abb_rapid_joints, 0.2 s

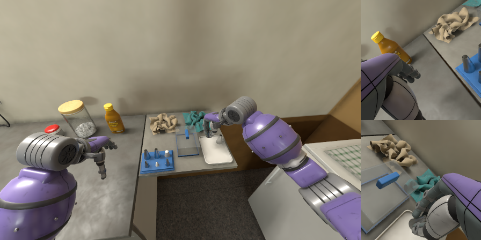R joints 44 37 -30 104 39 -77 16, 512 -181 996, 0 0 -100, 95 31 0, 8, tips 14 35 124, 24 57 125, 6 58 125, -10 42 58. L joints 20 21 -1 133 18 -101 15, 401 220 1015, 0 -1 -100, -100 0 0, 96, tips 15 12 123, 21 -106 124, 4 -106 125, -13 -107 122. Torso joints 526. Base. Head -6 40. Camera 105 -8 1431, 76 -8 -64, -10 -100 0
T_ROB_R: MoveAbsJ [44.3,36.6,-30.0,104.1,39.2,-77.0,16.2], vmax, fine, tool0;
T_ROB_R: g_MoveTo 7.8;
T_ROB_R: Set_thumb [14.1,34.9,124.4];
T_ROB_R: Set_index [23.5,57.0,125.2];
T_ROB_R: Set_middle [6.2,58.4,125.3];
T_ROB_R: Set_ring [-9.9,42.0,57.8];
T_ROB_L: MoveAbsJ [19.6,20.9,-1.3,132.5,18.4,-101.4,15.4], vmax, fine, tool0;
T_ROB_L: g_MoveTo 96.0;
T_ROB_L: Set_thumb [15.0,12.0,123.1];
T_ROB_L: Set_index [21.1,-105.7,124.2];
T_ROB_L: Set_middle [4.0,-106.2,125.3];
T_ROB_L: Set_ring [-12.6,-106.9,121.5];
Set_torso [525.5];
Set_base [0.0,0.0,0.0];
Set_head [-5.7,40.1];

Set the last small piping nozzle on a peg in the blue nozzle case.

T_ROB_R: MoveAbsJ [41.0,38.1,-29.7,113.9,37.8,-81.5,21.7], vmax, fine, tool0;
T_ROB_R: g_MoveTo 0.0;
T_ROB_R: Set_thumb [14.6,41.8,122.5];
T_ROB_R: Set_index [22.8,53.4,124.0];
T_ROB_R: Set_middle [6.1,55.8,124.1];
T_ROB_R: Set_ring [-9.9,41.7,58.0];
Set_base [-0.1,0.1,0.0];
Set_head [-5.8,40.3];
